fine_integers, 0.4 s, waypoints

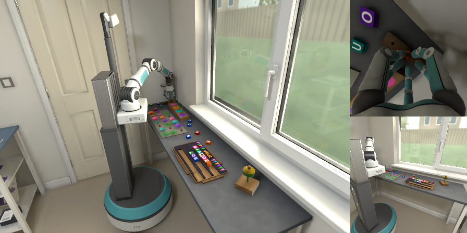R 380 631 62, -4 10 -99, 100 1 -4, 33, tips 0 -24 147, 23 -8 147, 14 19 147, -15 20 147, -23 -7 146. Base. Camera 274 -1388 776, 7 90 -42, 99 -10 -6
38002,63059,6223,-21460,-21580,-700,3264,0,-2428,14695,2331,-756,14684,1411,1944,14678,-1471,1980,14688,-2303,-732,14647,0,0,0

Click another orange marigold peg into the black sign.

37818,62877,4030,-21458,-21581,-701,3244,0,-2425,14699,2323,-745,14687,1400,1937,14681,-1473,1966,14691,-2292,-737,14651,1,-11,1
